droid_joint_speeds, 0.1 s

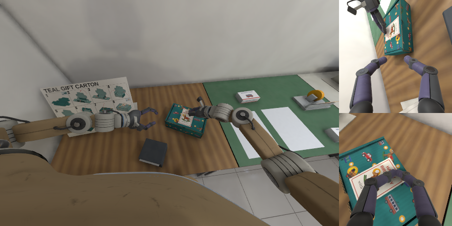R joints 37 7 -40 67 -40 -34 123, 520 -11 88, 45 54 -71, 77 -64 0, 0, tips 0 -5 145, 0 5 146. L joints 18 60 -56 124 -12 -24 75, 376 174 152, 58 -59 -56, -64 10 -76, 39, tips 0 28 147, 0 -28 147. Torso joints 579. Base. Head 14 55. Camera 87 20 657, 55 14 -82, 24 -97 0

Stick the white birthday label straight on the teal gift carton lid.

[-0.39, 0.19, 0.02, 0.72, -0.02, -0.28, 0.17, 1.00, 0.000, 0.000, 0.000, 0.000, 0.000, 0.000, -0.01, 0.01, 0.00, 0.00, 0.01, 0.02, 0.00, 0.69, 0.000, 0.000, 0.000, 0.000, 0.000, 0.000, 0.000, 0.000, 0.000, 0.00, 0.00, 0.00]
